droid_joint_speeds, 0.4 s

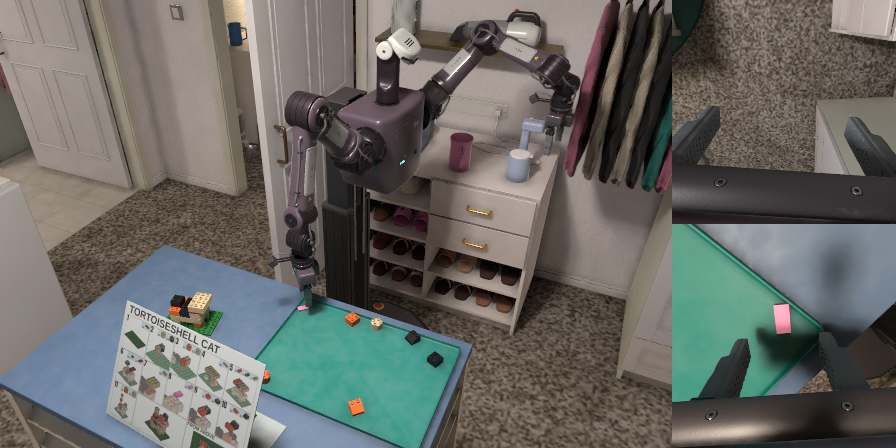R joints 0 140 -91 134 1 7 38, 57 -479 898, 1 0 -100, -78 62 0, 60. L joints -30 147 32 89 -78 47 126, 491 323 1168, 0 0 -100, 0 100 0, 110. Torso joints 738. Base. Camera 883 -1458 2036, -48 67 -57, 82 57 -3

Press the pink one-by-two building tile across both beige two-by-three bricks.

[0.00, -0.06, 0.01, -0.01, -0.01, -0.06, 0.00, 0.74, 0.00, 0.00, 0.00, 0.00, 0.00, 0.00, 0.00, 0.00, 0.000, 0.000, 0.000, 0.000]
